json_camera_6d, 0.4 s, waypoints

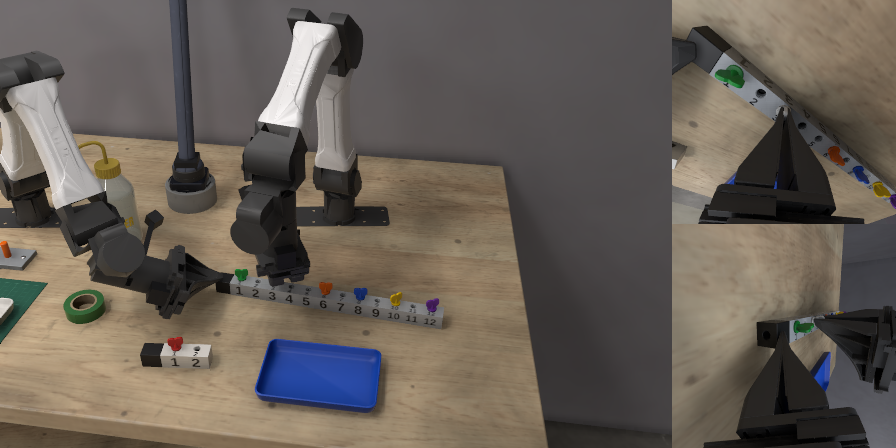R -201 86 1066, 87 28 42, 46 -78 -43, 0. L -102 85 1052, -1 82 57, 95 -17 27, 2. Camera 710, 1 -82 -57
{"right": {"position": [-0.201, 0.086, 1.066], "rotation": [-0.207, -0.562, 0.801, 0.455, -0.780, -0.429], "gripper": 0.000}, "left": {"position": [-0.102, 0.085, 1.052], "rotation": [-0.320, -0.540, 0.778, 0.948, -0.173, 0.269], "gripper": 0.002}}

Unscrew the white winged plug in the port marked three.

{"right": {"position": [-0.201, 0.086, 1.066], "rotation": [-0.207, -0.563, 0.801, 0.457, -0.779, -0.430], "gripper": 0.000}, "left": {"position": [-0.103, 0.085, 1.052], "rotation": [-0.897, -0.260, 0.358, 0.443, -0.499, 0.745], "gripper": 0.000}}
